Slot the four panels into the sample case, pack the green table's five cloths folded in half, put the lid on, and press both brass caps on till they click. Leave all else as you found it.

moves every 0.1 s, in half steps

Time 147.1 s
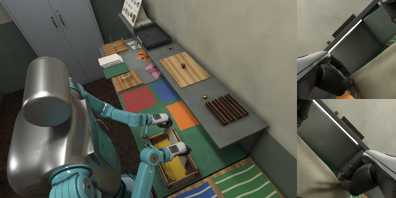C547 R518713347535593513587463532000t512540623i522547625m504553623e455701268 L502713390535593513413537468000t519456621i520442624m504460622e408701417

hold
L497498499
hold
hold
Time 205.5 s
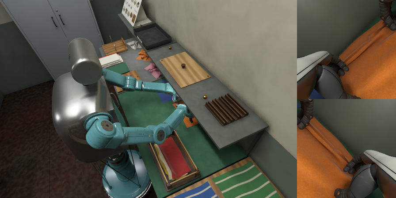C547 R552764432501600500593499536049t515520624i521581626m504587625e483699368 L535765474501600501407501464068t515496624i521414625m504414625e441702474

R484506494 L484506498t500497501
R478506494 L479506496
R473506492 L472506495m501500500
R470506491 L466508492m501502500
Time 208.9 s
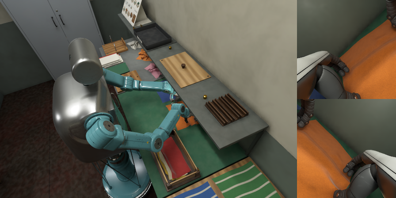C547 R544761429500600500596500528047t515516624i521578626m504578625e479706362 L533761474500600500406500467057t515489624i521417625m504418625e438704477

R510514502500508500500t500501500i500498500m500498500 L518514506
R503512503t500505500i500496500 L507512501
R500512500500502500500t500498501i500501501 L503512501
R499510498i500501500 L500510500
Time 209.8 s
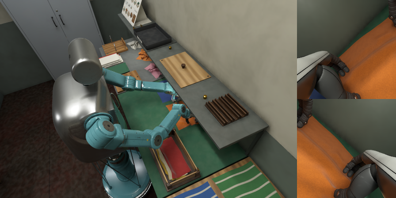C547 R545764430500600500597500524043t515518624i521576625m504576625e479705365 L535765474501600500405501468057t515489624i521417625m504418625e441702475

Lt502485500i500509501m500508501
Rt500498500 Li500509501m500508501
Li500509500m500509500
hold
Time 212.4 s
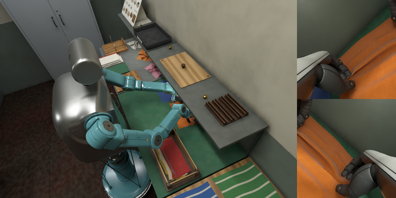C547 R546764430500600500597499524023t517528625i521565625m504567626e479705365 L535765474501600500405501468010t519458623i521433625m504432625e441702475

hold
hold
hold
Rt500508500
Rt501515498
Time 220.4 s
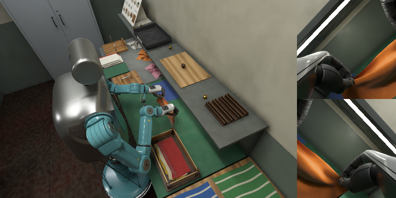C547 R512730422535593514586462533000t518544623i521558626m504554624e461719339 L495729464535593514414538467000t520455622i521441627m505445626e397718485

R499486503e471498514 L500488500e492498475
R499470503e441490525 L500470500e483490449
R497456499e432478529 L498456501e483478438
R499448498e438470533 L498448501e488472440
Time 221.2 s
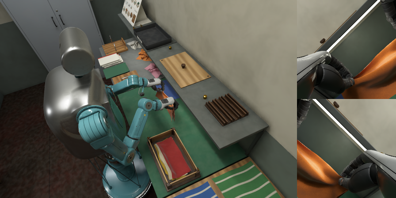C547 R512713422535593514587463533000t518544623i521558626m504554624e440709350 L495714464535593513413538467000t520455622i521441627m505445626e393709466

R500492500e458478520 Le490480461
Re478494514
hold
hold
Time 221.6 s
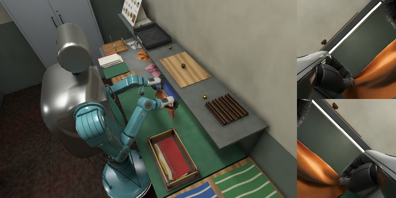C547 R512713422535593513587463533000t518544623i521558626m504554624e435706353 L496713465535593514413538467000t520455622i521441627m505445626e391707461

hold
hold
hold
Re517500489
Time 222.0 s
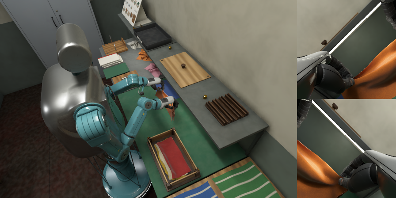C547 R512713422535593514587462533000t518544623i521558626m504554624e435706353 L496713464535593514414538467000t520455622i521441627m505445626e391707461

Re536500476
Re538498476
hold
hold
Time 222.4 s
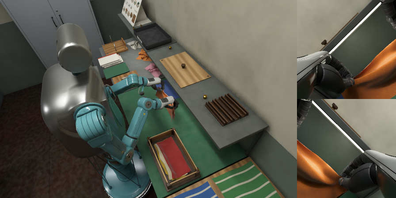C547 R512712422535593514586462533000t518544623i521558626m504554624e441706348 L496712464535593514414538467000t520455622i521441627m505445626e392707461

hold
B499496500
B496486500
B493475500
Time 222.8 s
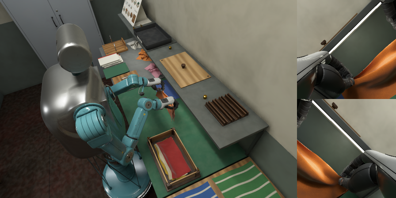C547 R512713420535593513587462533000t518544623i521558626m504554624e441706346 L496713463535593513414538467000t520455622i521441627m505445626e392707458

B490465500
B487456500
B485449500
B483444501
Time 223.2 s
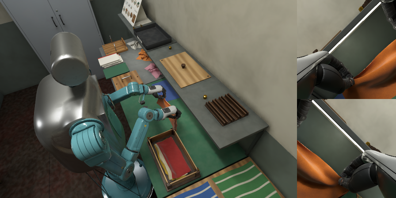C547 R514713400535593513587462533000t518544623i521558626m504554624e442706326 L497713443535593513414538467000t520455622i521441627m505445626e393707439

B482440501
B482439500
B483441500
B484444500
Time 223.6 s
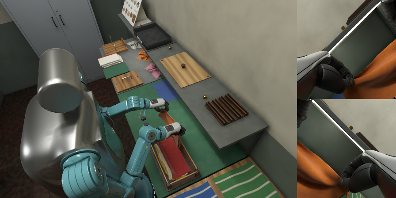C547 R516712372535593514586462533000t518544623i521558626m504554624e445706298 L499712414535593514414538467000t520455622i521441627m505445626e395707410

B485449500
B487456500
B490465500
B493474500
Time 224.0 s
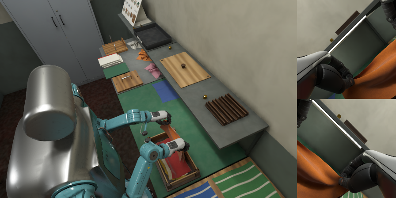C547 R517712350535593514586462533000t518544623i521558626m504554624e446706277 L501712393535592514414538467000t520455622i521441627m505445626e397707389

B496485500
hold
hold
hold
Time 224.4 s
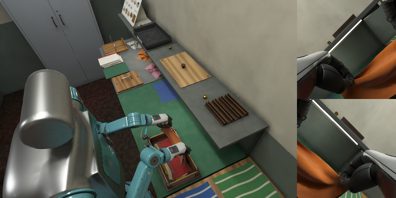C547 R517712347535593514586462533000t518544623i521558626m504554624e447706273 L501712389535593514414538467000t520455622i521441627m505445626e397707385

hold
hold
hold
hold
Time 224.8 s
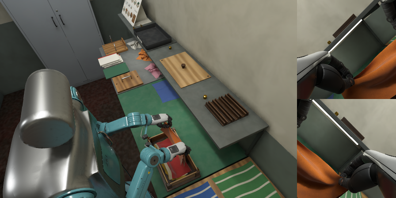C547 R518712347535593514586462533000t518544623i521558626m504554624e447706273 L501712389535593514414538467000t520455622i521441627m505445626e397707386

hold
hold
hold
hold
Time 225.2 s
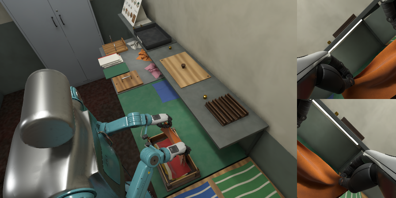C547 R518712347535593514586462533000t518544623i521558626m504554624e447706273 L501712389535593514414538467000t520455622i521441627m505445626e397707386

hold
hold
R504508498499500503500e509498496 L503508497497500503500e507500506
R505516496497500508500e523498493 L505516496497500508500e514498514
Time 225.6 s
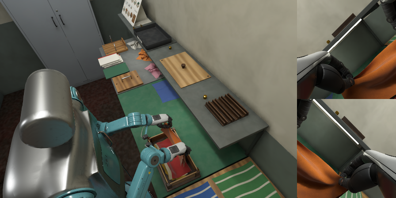C547 R518714347534593513587464533000t518544623i521558626m504554624e447706273 L501714389534593512413536466000t520455622i521441627m505445626e398707386

R508524494495500513500e536494487 L508524494495500513500e523496523
R514532492494498518500e544492486 L512530493494500516500e531494528
R521538493493498520500e551488487 L518536492492498518500e540490529
R526540495491498521500e557484491 L526540495493498520500e547488530
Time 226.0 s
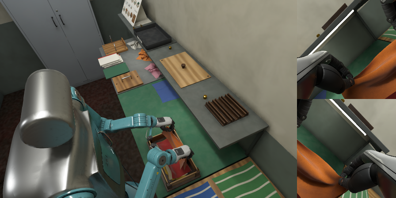C547 R521721345521597509591477536000t518544623i521558626m504554624e456704270 L504721387522597509410524464000t520455622i521441627m505445626e404705391

R539534505494498516500e568476496 L539536505494500516500e556480540
R551528513496500510500e572470500 L549530514494500511500e559476547
R553522517497500508500e565470505 L551522518497500508500e555474544
R544516516e553472508 L544514518498500505500e545476535
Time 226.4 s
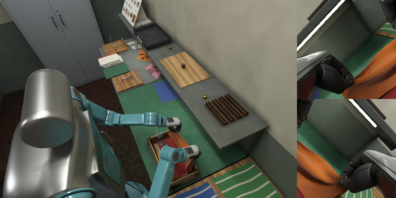C547 R531727348514599505592485537000t518543623i521558626m504554624e470699270 L514727390513599506408515464000t520455622i521441626m505445626e416701400

R533508512e534480508 L532508515e530482520
R523506508500500500500 L523506508
R511506506 L512508504
R503508503 L505508502
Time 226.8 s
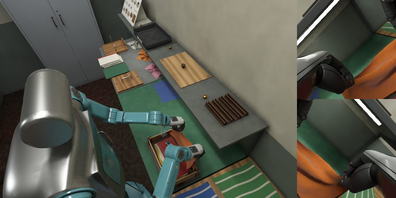C547 R535729349513599505592486537000t518543623i521558626m504554624e475696272 L518729392513599505408514463000t520455622i521441626m505445626e421698402

R497512499501500502500 L497510499498500501500
R492516497500500504500 L492516497497500503500
R489520494498500505500 L487522495498500505500
R482526492498500505500 L482526492500500504500
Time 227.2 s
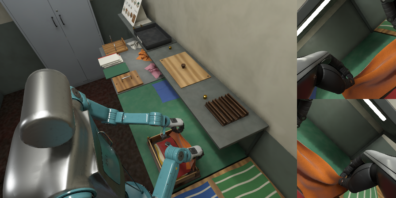C547 R533732349510599504592489537000t518543623i521558626m504554624e474696272 L516732391510599504408511463000t520455622i521441626m505445626e420699402

R472530490498500505500 L474530489498500505500
R464532487496500506500 L464532487497500508500
R458532483495500509500 L458532483498500510500
R455532480498500510500 L453532481498500510500
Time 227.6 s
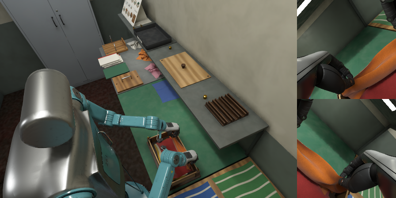C547 R525739345505600502593495537000t518543623i521558626m504554624e470699269 L508739388505600502407505463000t520455622i521441626m505445626e414701401

R453534481498500510500 L453532481495500509500e464514487
R451534481495500509500 L453534481495500509500
R456534482494500511500 L456534484496500510500
R461534484495500513500 L459536485496500512500
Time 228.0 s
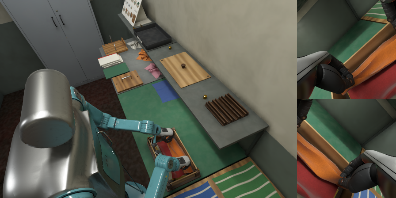C547 R514746341497600499593503537000t518543623i521558626m504554624e464701266 L498746384498600499407497463000t520455622i521441626m505445626e407703398

R466534486496500512500e489504489 L466534486496500512500
R471532488496500510500e492504490 L471532488496500510500
R476528490495500509500e491502495 L479526491495500509500
R482522494497500508500e494502500 L484522494497500508500
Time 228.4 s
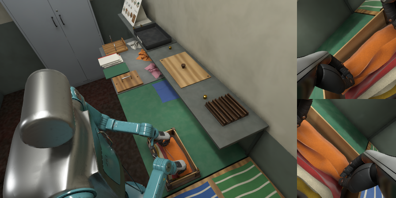C547 R508753339490599496592511537000t518543623i521558626m504554624e462702264 L492753381490599496408489463000t520455622i521441626m505445626e404704397

R492512497e498500501 L490514498498500505500
hold
R500500500 L500500500
hold
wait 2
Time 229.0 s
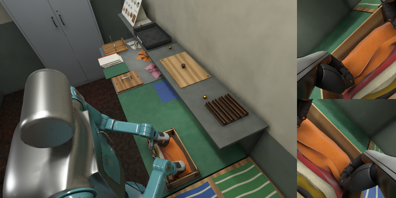C547 R508754339489599496592512537000t518543623i521558626m504554624e461702264 L491754381489599495408488463000t520455622i521441626m505445626e404704397

R497502499498500505500 L497502499500500504500
R492504497497500508500 L491504499497500508500
R490506496497500508500 L487504499497500508500
R487506495497500508500 L485504500497500508500
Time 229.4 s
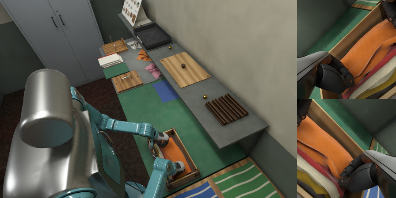C547 R506755338484598494591517537000t518543623i521558626m504554624e462702264 L489755381484599494408483464000t520455622i521441626m505445626e404704397

R489504494497500508500 L487504499498500510500
R490502496497500508500 L489504500498500510500
R495500498498500505500 L494502500498500505500
hold
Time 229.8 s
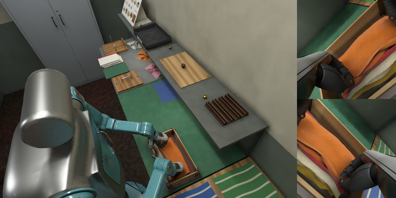C547 R504755337480598492591522536000t518543623i521558626m504554624e462702265 L487755381479597492410478464000t520455622i521441626m505445626e404704397

R500500500
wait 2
R500498500t497491501i500501499m500505501 L500498500t495510502i500501499m500497500
R500496500t496483501i500507499m499512501 L500496500t494518502i500495498m499490499
R502496499t496476501i500515499m500516501 L502496499t494526501i500487498m499484499
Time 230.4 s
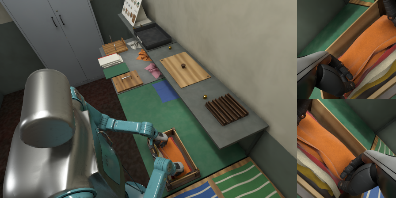C547 R504755337479598492591522536012t516533624i521560625m504561625e462702265 L486755381479597492410477464011t515466624i521440625m504440625e404704397

R503496501t498479500i500518500m500514500 L504494498t498521501i500483500m500484500
R503494501t500483500i500518500m500515500 L504492498499500498500t500517500i500482501m500483501
R501490502501500497500t501488500i500513501m500515500 L502490499500500496500t501512500i500486501m500486500
R503486501504500494500t501493500 L502488499502500495500
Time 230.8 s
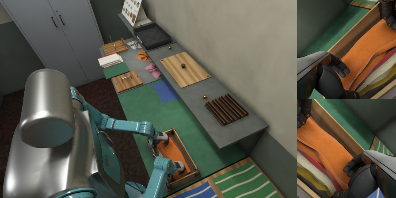C547 R504753337481598492591521536053t515513624i521581625m504580625e462702265 L487753380481598492409479464052t514487624i521420626m504420625e404704397

R503482501503500492500 L502484499503500492500t501504500
R504476500504500490500 L504476500504500490500
R505472502505500487500 L507470501505500487500
R506466504506500484500 L510464502506500484500
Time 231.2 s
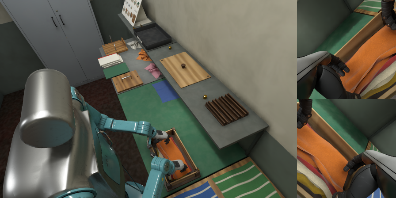C547 R506748338489599496592511537057t515511624i521583626m504583625e461702263 L489748381489599495408488463057t515490624i521418626m504417625e403704398

R509460505506500484500 L510460502508500484500
R510456504506500482500 L510456502506500484500
R510452504506500482500 L510452502506500484500
R510448504506500484500 L510448504508500482500
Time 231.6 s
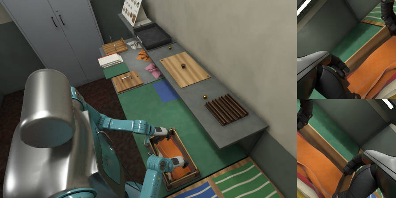C547 R508738339502600501593498537057t515511624i521583626m504583625e461702261 L491738381502600501407502463057t515490624i521418626m504417625e401704398

R510446504506500484500e510496492 L512446504508500482500
R510446504506500484500e511496495 L512446504506500484500
R510448504505500485500e510498498 L510448504505500487500
R510452504504500488500 L510452504504500490500
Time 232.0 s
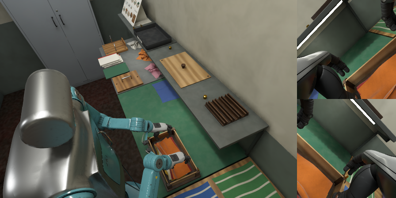C547 R511726340513599505592486537057t515511624i521583626m504583625e463702260 L494726382513599505408514463057t515490624i521418626m504417625e401704399

R510456504504500490500 L510456504505500491500e515496509
R510464504505500491500 L510464504503500492500
R508472503503500492500 L508472503503500492500
R505484502 L504486500
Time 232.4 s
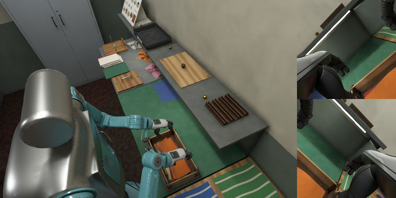C547 R513719341519598508591479536057t515511624i521583626m504583625e464701261 L496719383519598508409520464057t515490624i521418626m504417625e403703401

hold
L500500500
hold
B500501500
B501504500
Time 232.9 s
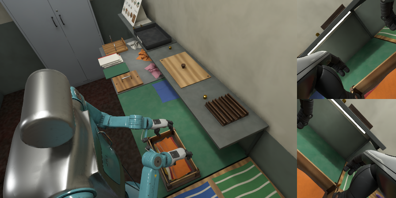C547 R513719341519598508591479536057t515511624i521583626m504583625e464701261 L496719383519598508409520464057t515490624i521418626m504417625e403703401

B502511501
B504519502
B505527503
B506534503
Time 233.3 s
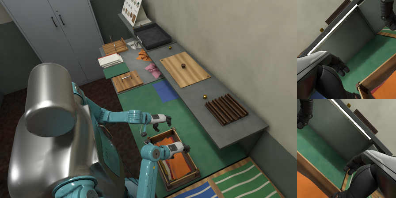C547 R512719352519598508590479537057t515511624i521583626m504583625e463701269 L494719394519598508409520463057t515490624i521418626m504417625e402703408

B507540503
B509546504
B510552505
B510557505
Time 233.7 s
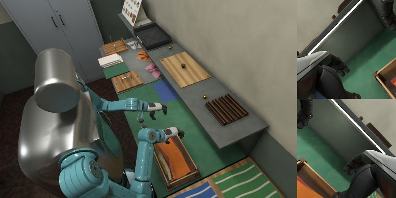C547 R507719375519598508590479538057t515511624i521583626m504583625e460701291 L489719417519598508410520462057t515490624i521418626m504417625e397703429

B511560505
B512563506
B512565506
B512567506
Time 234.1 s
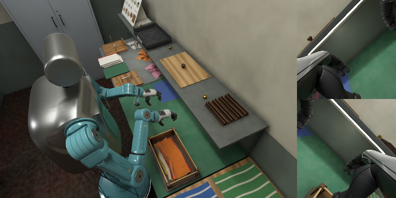C547 R501719405519598508589479540057t515511624i521583626m504583625e456701320 L482719447519598508410520460057t515490624i521418626m504417625e390703457

B512567506
B512567506
B512566506
B512563506
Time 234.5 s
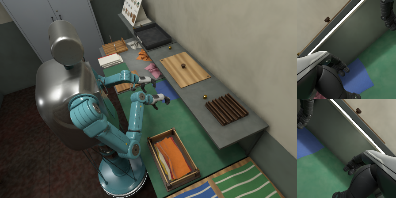C547 R494719437519598509589479542057t515511624i521583626m504583625e450701351 L474719479519598509411520459057t515490624i521418626m504417625e381703487

B512560505
B511556505
B509551505
R499500498 B508546504
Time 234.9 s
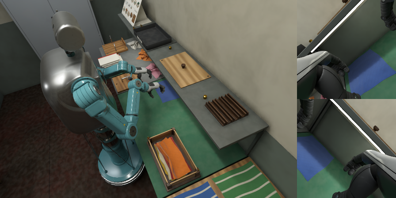C547 R487719463519598509588479543057t515511624i521583626m504583625e445701377 L467719504518598509412520457057t515490624i521418626m504417625e374703512

B507540503
B506533503
B505526503
B504519502
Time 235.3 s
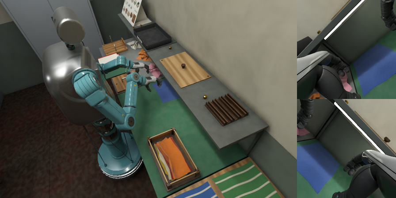C547 R483719478519598509587479544057t515511624i521583626m504583625e442701393 L463719519518598509412520457057t515490624i521418626m504417625e369703527

B502512501
hold
hold
hold
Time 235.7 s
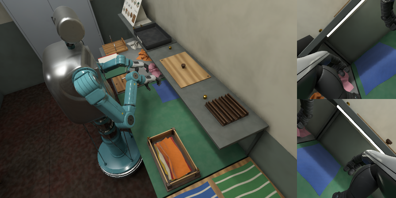C547 R483719479519598509587479544057t515511624i521583626m504583625e441701396 L463719520518598509412520456057t515490624i521418626m504417625e368703530

hold
hold
hold
hold
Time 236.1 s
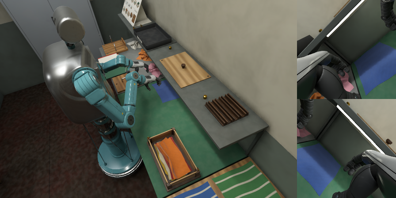C547 R483719480519598509587479544057t515511624i521583626m504583625e441701396 L463719520518598509412520456057t515490624i521418626m504417625e369703530

R500502500 L500502500
R500512500e476522510 L500512500e497518477
R500528500e454546519 L500528500e493542457
R500544500e446560522 L500544500e492554449
